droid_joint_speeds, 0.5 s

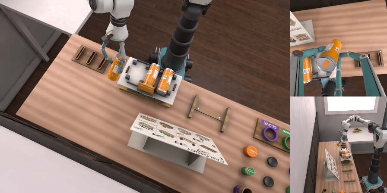R joints 89 81 -84 123 -103 82 3, 452 -340 208, 32 -6 -94, -73 -65 -21, 31, tips 0 -54 200, 5 3 195, -5 3 196. Torso joints 428. Base. Camera 871 -183 991, -35 1 -94, -18 98 7

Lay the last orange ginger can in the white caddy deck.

[0.04, -0.17, 0.05, -0.07, 0.10, 0.14, -0.61, 0.91, 0.000, 0.000, 0.000, 0.000, 0.000, 0.000, 0.000, 0.000, 0.000, 0.000, 0.000, 0.000, 0.000]
